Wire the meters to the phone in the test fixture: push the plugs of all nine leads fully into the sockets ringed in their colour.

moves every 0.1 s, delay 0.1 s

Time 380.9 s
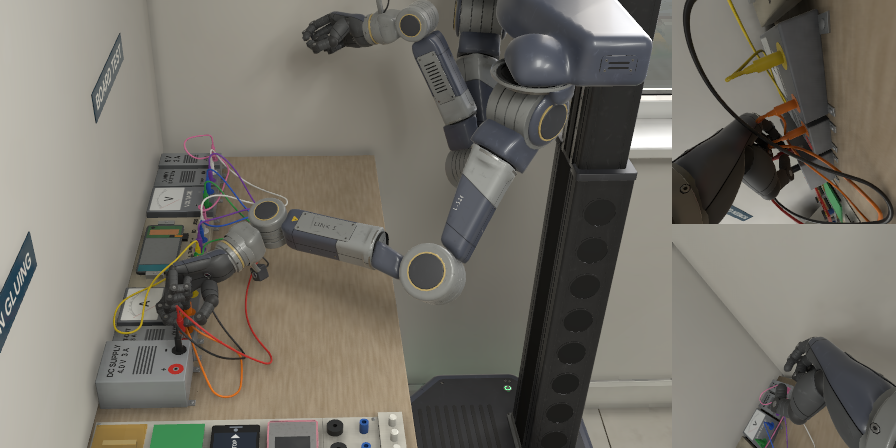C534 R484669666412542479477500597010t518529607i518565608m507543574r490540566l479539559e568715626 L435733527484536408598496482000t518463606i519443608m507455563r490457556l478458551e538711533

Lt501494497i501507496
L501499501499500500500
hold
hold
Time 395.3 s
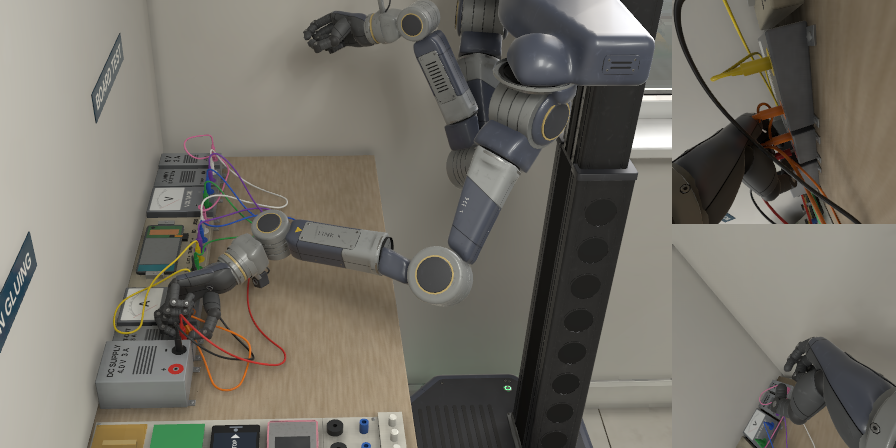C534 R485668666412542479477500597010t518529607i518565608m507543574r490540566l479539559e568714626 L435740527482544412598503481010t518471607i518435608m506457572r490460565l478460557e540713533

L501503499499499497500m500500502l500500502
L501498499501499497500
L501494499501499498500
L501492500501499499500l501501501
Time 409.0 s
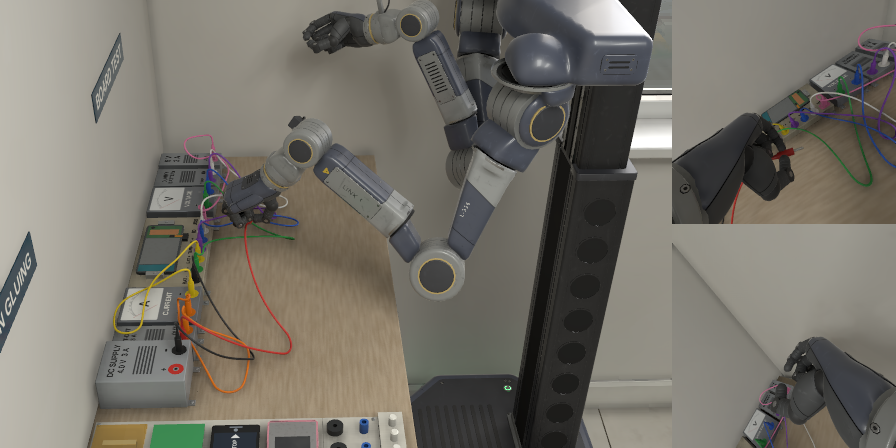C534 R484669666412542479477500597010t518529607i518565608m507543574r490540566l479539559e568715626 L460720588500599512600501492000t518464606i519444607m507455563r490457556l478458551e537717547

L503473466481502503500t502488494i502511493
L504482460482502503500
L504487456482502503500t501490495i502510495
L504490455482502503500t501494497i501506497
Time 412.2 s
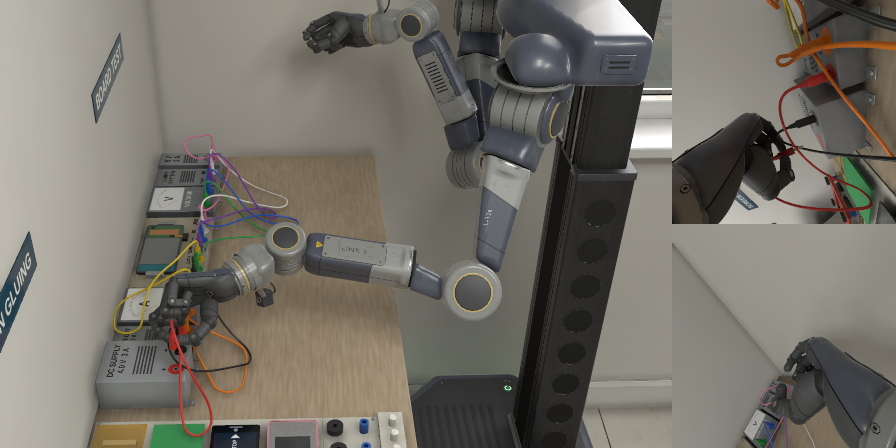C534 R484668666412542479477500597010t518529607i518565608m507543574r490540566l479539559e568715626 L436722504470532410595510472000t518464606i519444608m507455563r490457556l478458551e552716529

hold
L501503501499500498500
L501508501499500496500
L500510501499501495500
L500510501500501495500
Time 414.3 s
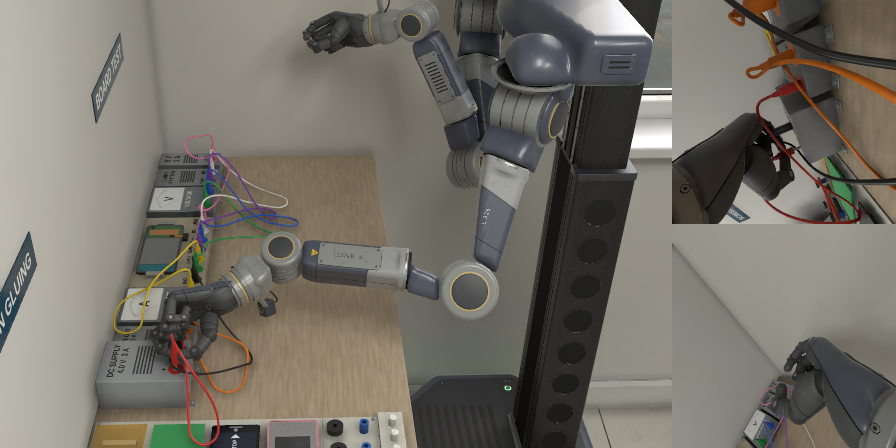C534 R484668666412542479477500597010t518529607i518565608m507543574r490540566l479539559e568715626 L436730504473534410596501471000t518464606i519444608m507455563r490457556l478458551e551716530

L501500500499500500500t501485492i503515491
L501501501498500499500t503478486i505521485l500500501
Lt503477485i505522484
L501504501t503477484i505522483e499499498
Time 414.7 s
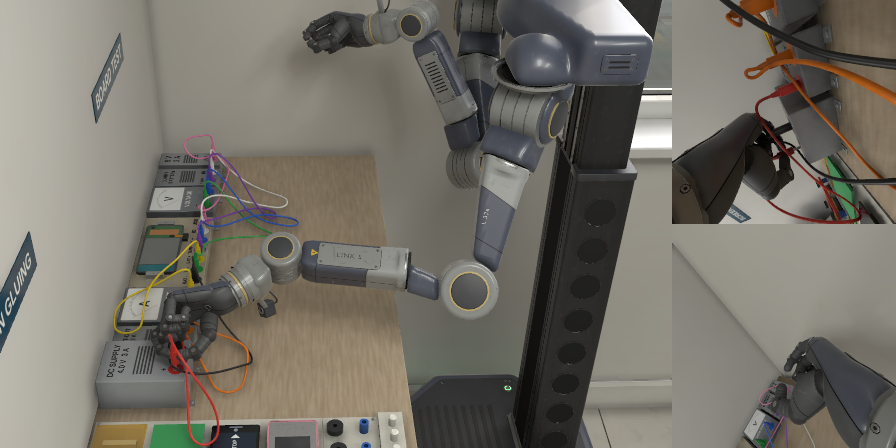C534 R484668666412542479477500597010t518529607i518565608m507543574r490540566l479539559e568715626 L436730504473533409596500471000t518463606i518443608m507455563r490457556l478458551e551716530

L502507500i505523483l501500500e500499498
L502509500
L502510500
L503511500
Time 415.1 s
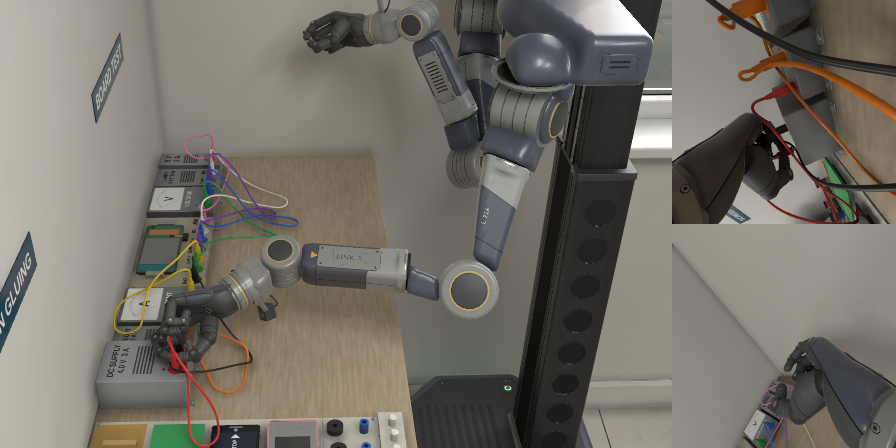C534 R484668666412542479477500597010t518529607i518565608m507543574r490540566l479539559e568715626 L436732504472532409596500471000t517462606i519443609m507455563r490457556l478458551e551716530

L503513500
L503515500
L503516499
L502517499
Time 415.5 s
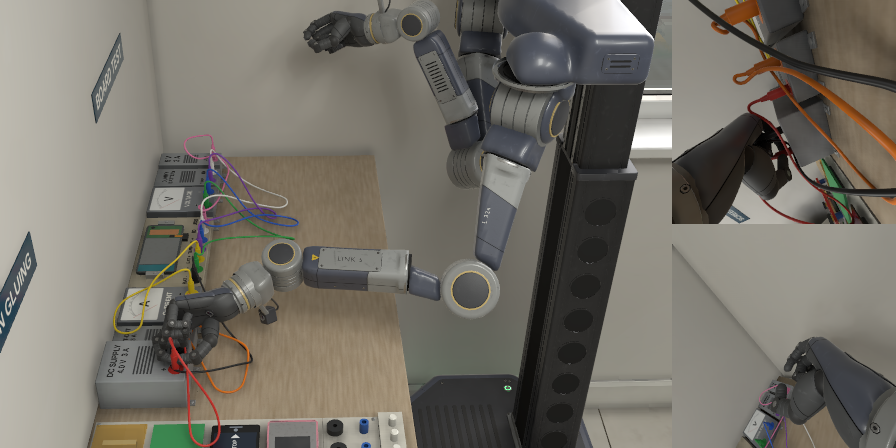C534 R485668667412542479477500597010t518529607i518565608m507543574r490540566l479539559e568715626 L436733504472532409596501471000t515462605i518443609m507455563r490457556l478458551e552716530

L503519499
hold
L502515499
L501508499
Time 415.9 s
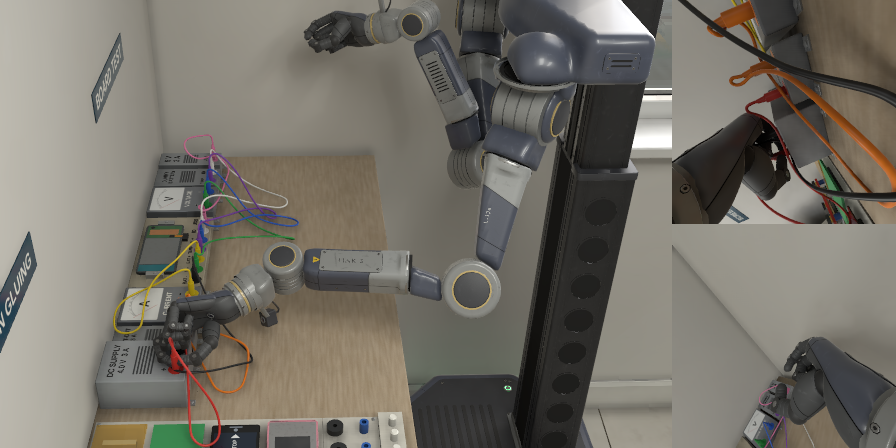C534 R485668667412542479477500597010t518529607i518565608m507543574r490540566l479539559e568715626 L436734504472532409596501471000t513462605i518442609m507455563r490457556l478458551e552717531

L500501499
L500500499
hold
L501501500
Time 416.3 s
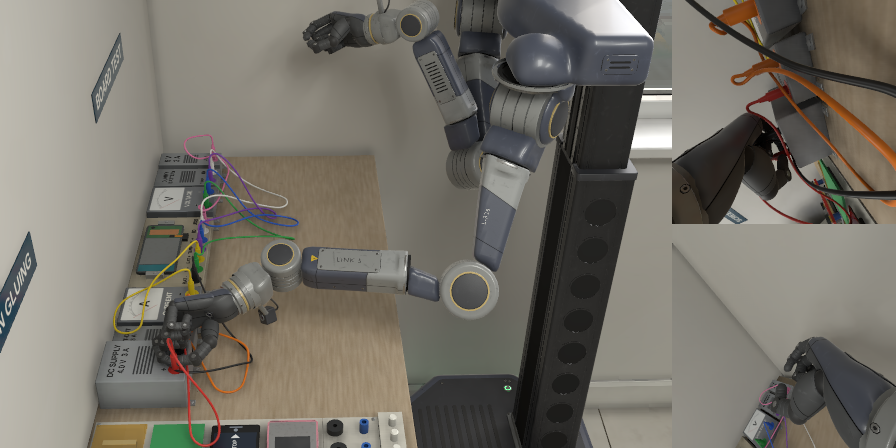C534 R484669666412542479477500597010t518529607i518565608m507543574r490540566l479539559e568715626 L436734504473533410596500471000t515462605i519443609m507455563r490457556l478458551e551717530

hold
Lt506477484i505524481
L501501499501500502500
L502502499502500504500
L502505499
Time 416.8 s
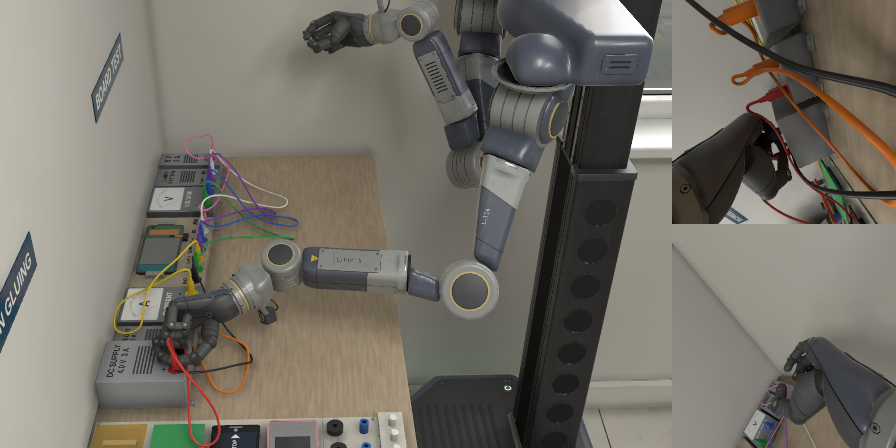C534 R484668666412542479477500597010t518529607i518565608m507543574r490540566l479539559e568714626 L436734504472533410596501471000t515462606i519443609m507455563r490457556l478458551e552717530

L502508499
L503511499
L503514499
L503517499
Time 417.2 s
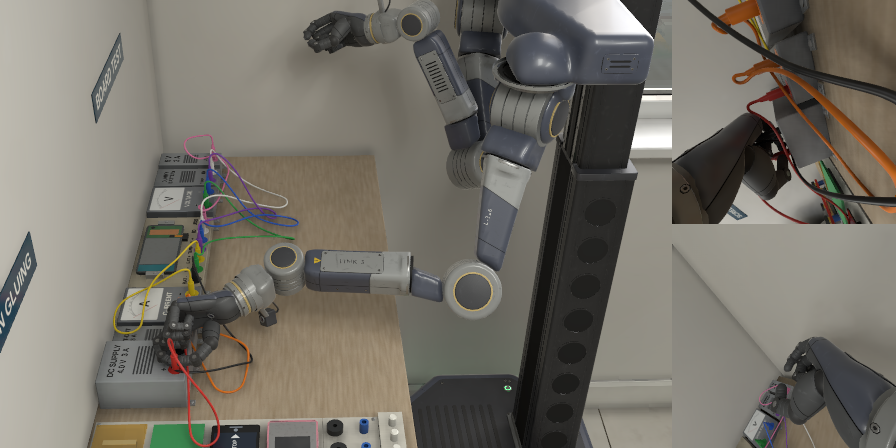C534 R485668667412542479477500597010t518529607i518565608m507543574r490540566l479539559e568714626 L436734504471533410595505471000t514462605i519443609m507455563r490457556l478458551e553717531

L503520499
L503522498
L503524498
L503523497
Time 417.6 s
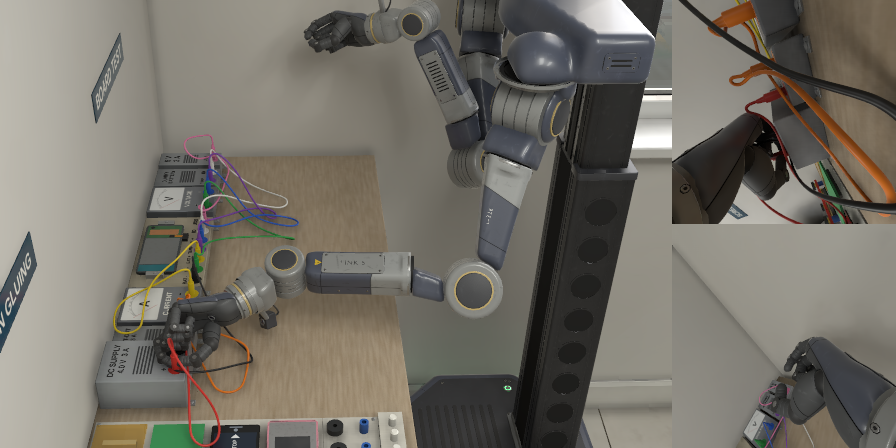C534 R485668667412542479477500597010t518529607i518565608m507543574r490540566l479539559e568715626 L436735504470532410595506470000t512461605i518442609m507455563r490457556l478458551e553718532

L503522496
hold
L504522497
L505522498501499497500
L505522499
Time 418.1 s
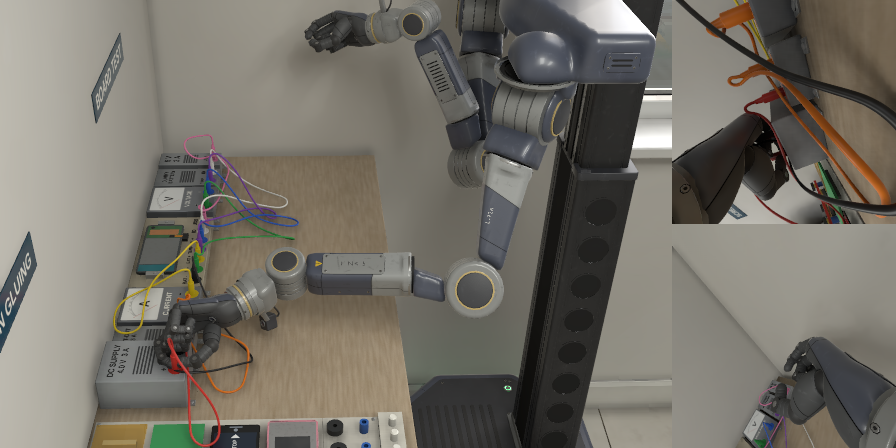C534 R485668667412542479477500597010t518529607i518565608m507543574r490540566l479539559e568715626 L436735504470532410595506470000t512461605i518442609m507455563r490457556l478458551e553718532

L504522500
L503522501
L502522500
L501522499
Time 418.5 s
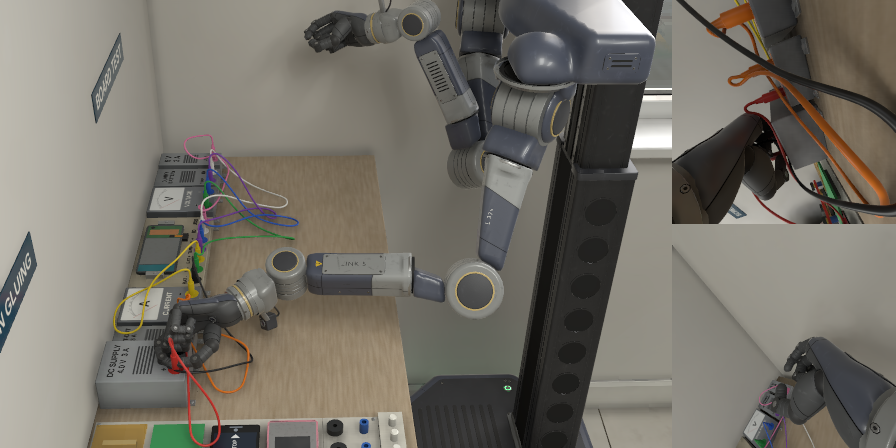C534 R485668667412542479477500597010t518529607i518565608m507543574r490540566l479539559e568715626 L436735504470532410595507471000t512461605i518442609m507455563r490457556l478458551e553718532

L502522498
L503520498
L502512498
L500504499
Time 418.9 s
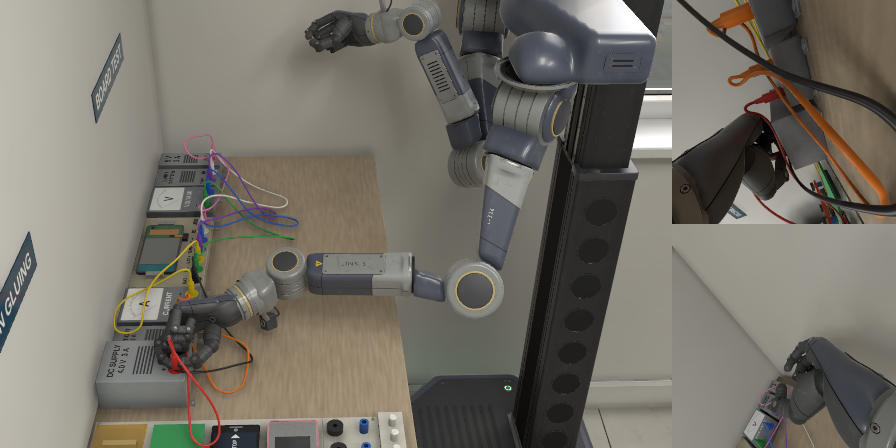C534 R485668667412542479477500597010t518529607i518565608m507543574r490540566l479539559e568715626 L436735504470532410595506470000t512461605i518442609m507455563r490457556l478458551e553718532

L500503499
hold
hold
hold
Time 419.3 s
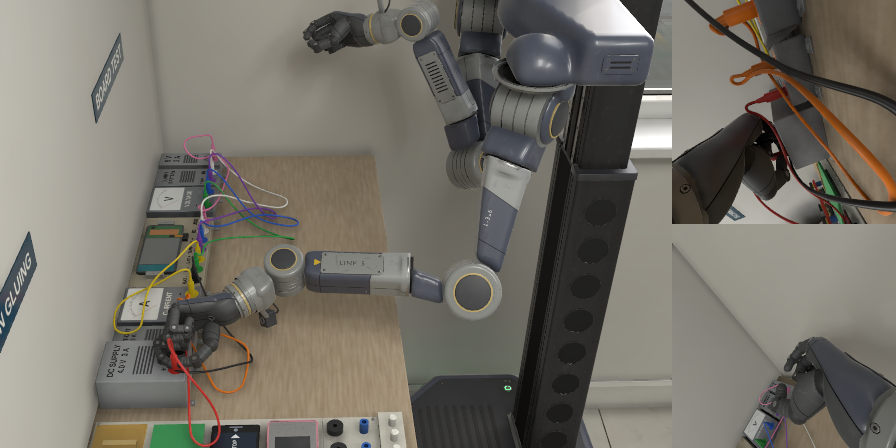C534 R484668666412542479477500597010t518529607i518565608m507543574r490540566l479539559e568714626 L436735504471534410596505471000t513462605i519443609m507455563r490457556l478458551e553718532

L501502499t507480487i505522483m500500501r500500501
L501499501t505491494i502511491m500501505r500501504l500500502
L503496506t504504500i500498497m500500507r500502508l501503505
L505491513t503509503i499492499m500502506r500501506l501502504e501500499
L506482516t502510503i499492499m500500504r500500502l500501502
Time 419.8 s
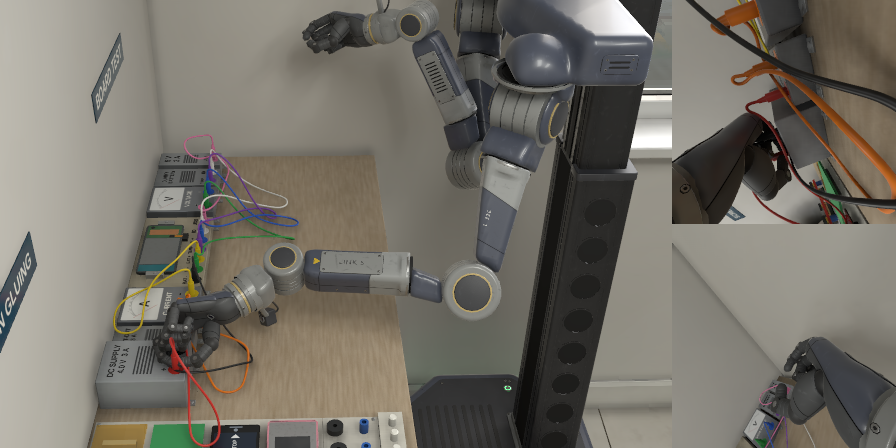C534 R484669666412542479477500597010t518529607i518565608m507543574r490540566l479539559e568714626 L436735505472534410596504471000t516463605i518442608m507456568r490459560l478459554e553718532

L505476516t501507501i499493499m499500504r500500502l500500502
L503478514t501502499m499500505
L501485510t500500499m500500504r500500502
L501493504i500501500m500500502r500500502l500500502
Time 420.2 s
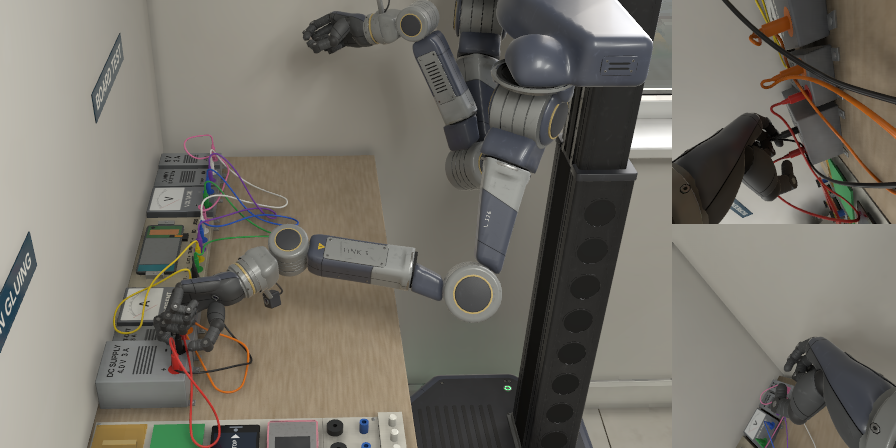C534 R484668666412542479477500597010t518529607i518565608m507543574r490540566l479539559e568714626 L438728509472534410596504471012t518472607i517433607m506456574r490459564l479460557e553718531

L500495504m500500499
Lr500501501
Li500502500l501500501
Li501503499
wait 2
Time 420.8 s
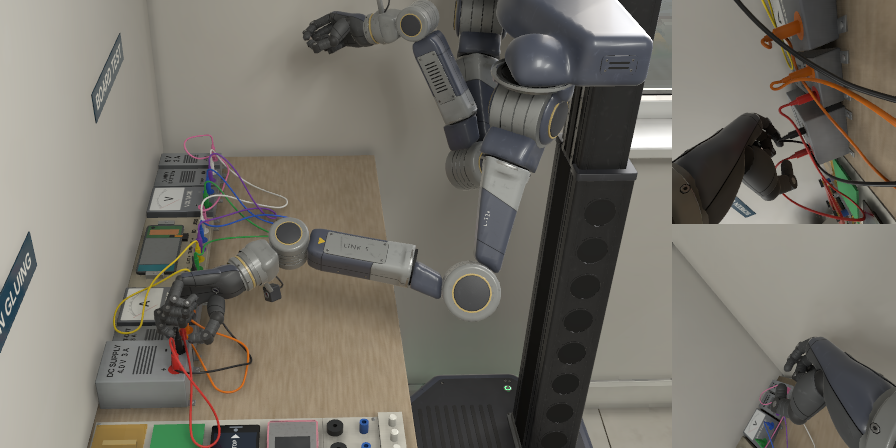C534 R484668666412542479477500597010t518529607i518565608m507543574r490540566l479539559e568714626 L438726510472534410596504471011t518472606i518434608m506457575r490460566l479461559e553717531

Li500502499
hold
L501499501t500499500i500502499
L500501497503500498500t500498499i500503499m500500499r500500499
L498503493507500497500t500499500i500501500r499500500
L497504490508500496500r499500500
L497504489508500495500m500500501r500500501
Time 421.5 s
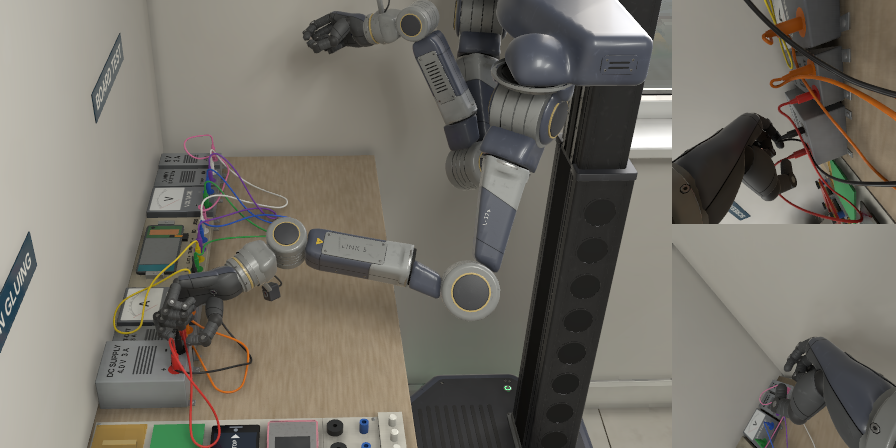C534 R484668666412542479477500597010t518529607i518565608m507543574r490540566l479539559e568714626 L437727509472539412596503471009t518470606i518437607m506457574r490460566l479461559e552716530

L498503490507500496500r501500500
L499502492506500497500
L500501497
hold
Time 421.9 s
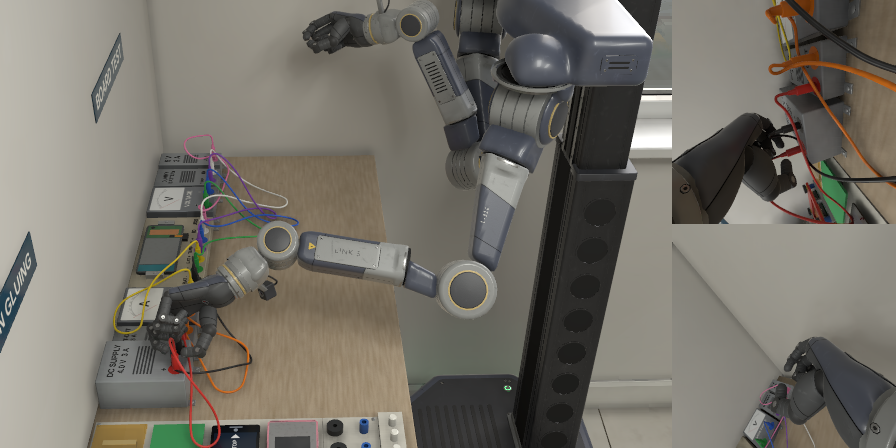C534 R484668666412542479477500597010t518529607i518565608m507543574r490540566l479539559e568714626 L436729504475549417596500471009t517470606i518436608m506457574r490460566l479461560e549713526

hold
L501499501
Lt500497500i500503500
Lt500495500i500505500
Li501505500
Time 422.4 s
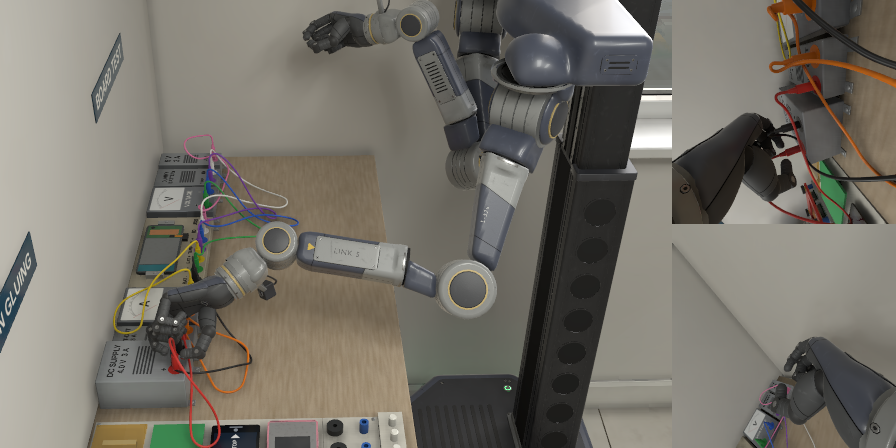C534 R484668666412542479477500597010t518529607i518565608m507543574r490540566l479539559e568714626 L436730504475550417596500471007t517469606i518437608m506457574r491460566l479461560e549713526

Li501505500
Li501505500
Lt500498500i500505500
Lt500498500i500500499
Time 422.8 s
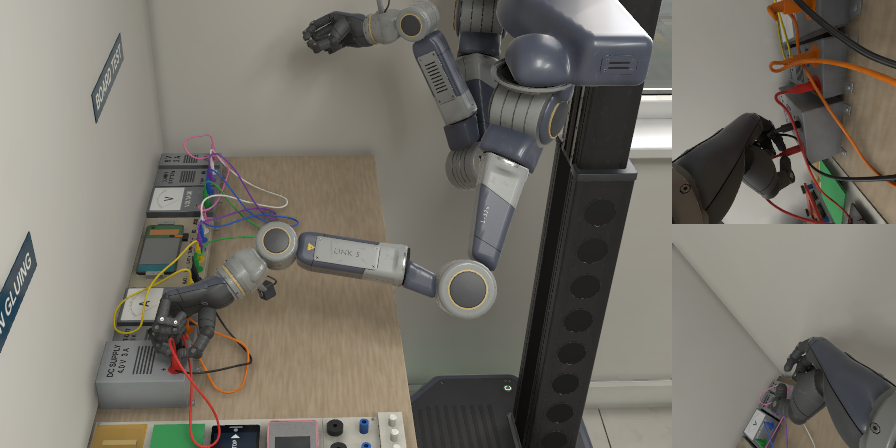C534 R484668666412542479477500597010t518529607i518565608m507543574r490540566l479539559e568714626 L436730504475550417596500471001t517465606i519442608m506457574r491460566l479461560e549713526

Lt500501500i500501499
Lt501499498i501504498m500500499r499500499l500500499
Lt501498498i501505498m500500497r500500497l500500498
Li501505498r500500497l500500497
